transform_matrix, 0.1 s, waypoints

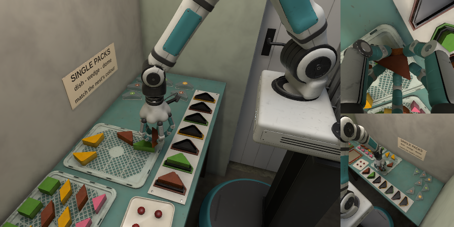R 483 178 80, 0 0 -100, -8 100 0, 42, tips 0 -29 147, 28 -9 146, 17 23 147, -17 23 146, -27 -9 146. Base. Camera 234 736 662, 26 -74 -62, -94 -33 0
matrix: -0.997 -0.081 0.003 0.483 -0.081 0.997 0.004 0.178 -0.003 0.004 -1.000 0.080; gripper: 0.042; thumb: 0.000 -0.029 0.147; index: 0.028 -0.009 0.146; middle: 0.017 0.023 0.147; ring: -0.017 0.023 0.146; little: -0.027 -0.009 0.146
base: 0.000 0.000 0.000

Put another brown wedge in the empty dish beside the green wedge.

matrix: -0.881 -0.473 -0.001 0.445 -0.473 0.881 0.003 0.162 -0.001 0.003 -1.000 0.080; gripper: 0.027; thumb: 0.000 -0.026 0.145; index: 0.026 -0.009 0.145; middle: 0.014 0.020 0.145; ring: -0.015 0.021 0.145; little: -0.024 -0.008 0.145
